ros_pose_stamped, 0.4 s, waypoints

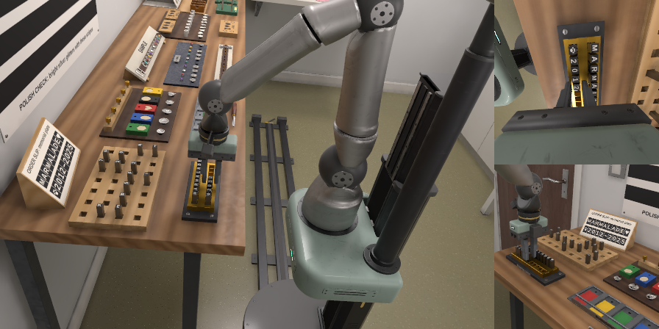R 362 3 52, 0 0 -100, 100 -1 0, 19. Base. Camera 351 772 687, -8 -79 -60, -99 1 11
pose: {position: {x: 0.3623, y: 0.0025, z: 0.0518}, orientation: {x: -0.710, y: -0.704, z: 0.001, w: 0.000}}
gripper: {position: 0.0189}
base: {forward: 0.0000, left: 0.0000, turn_left: 0.000}

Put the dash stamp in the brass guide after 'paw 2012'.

pose: {position: {x: 0.3705, y: 0.0034, z: 0.0829}, orientation: {x: -0.750, y: -0.661, z: 0.004, w: 0.000}}
gripper: {position: 0.0228}
base: {forward: 0.0000, left: -0.0002, turn_left: 0.000}
